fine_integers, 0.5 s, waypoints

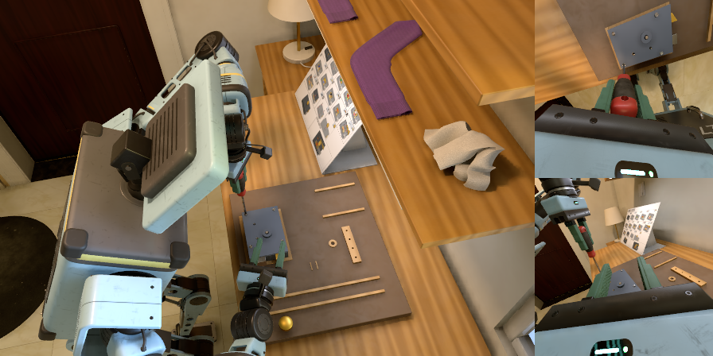R 388 -79 205, 33 94 -6, 94 -33 0, 46. L 331 123 217, 0 1 -100, -49 -87 -1, 33. Base. Camera 370 -632 1152, 3 63 -78, 99 -14 -7
38792,-7876,20546,-15040,-10618,-14200,4629,33147,12251,21659,-30312,7968,54,3266,0,0,0

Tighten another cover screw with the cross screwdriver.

38773,-7849,20532,-15009,-10678,-14249,4630,33166,12354,21155,-31090,-4336,-2,2014,0,27,-1
